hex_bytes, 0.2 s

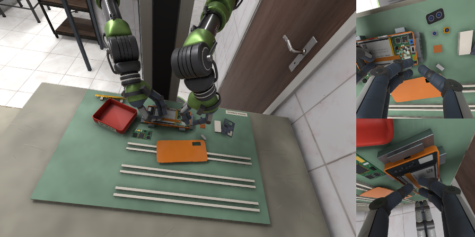R -2 496 354, 63 77 -12, 32 -11 94, 8, tips 0 -13 145, 12 12 147, -12 12 147. L 108 475 324, -10 99 8, 94 12 -32, 8, tips 0 13 145, 12 -12 146, -12 -12 146. Base. Camera 1388, 10 82 57, 99 -13 0

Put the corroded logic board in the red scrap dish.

800800800800800800E6B80080080080080080080080080083D76480183384D69CEF3800800800800800800800800800800800800
